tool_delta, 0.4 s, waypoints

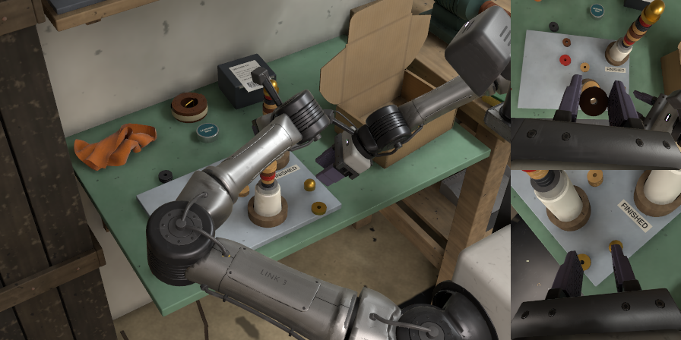R 138 1087 1126, -70 71 3, 4 0 100, 40. L 16 923 1070, -32 71 63, 89 0 45, 36. Base. Camera 1989, -1 69 72, 100 1 0

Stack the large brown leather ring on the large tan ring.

R500500500 L510502516500500500490 B500500500
